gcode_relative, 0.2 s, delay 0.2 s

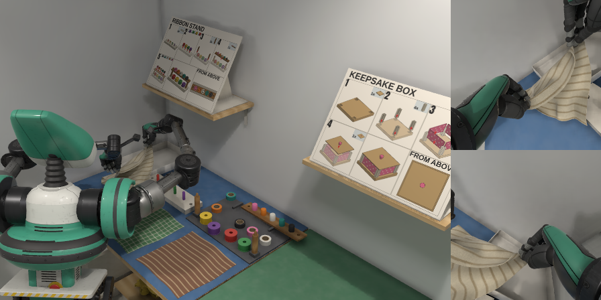R 739 -169 151, 16 27 -95, 64 70 31, 0, tips 13 42 124, 22 48 125, 4 51 125, -12 47 122, -27 49 109. L 585 -71 108, 17 -11 -98, -80 -60 -7, 0, tips 15 -47 121, 18 -58 126, 4 -50 124, -12 -48 122, -27 -50 110. Base. Camera -1201 -577 1165, 88 3 -47, 4 -100 1

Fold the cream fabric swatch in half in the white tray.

T1 G91 G1 X-2.5 Y-1.9 Z12.1 A0.9 B-3.2 C-1.7 S0.0
T2 G91 G1 X-0.4 Y2.9 Z17.1 A-0.8 B-1.4 C-0.3 S0.0
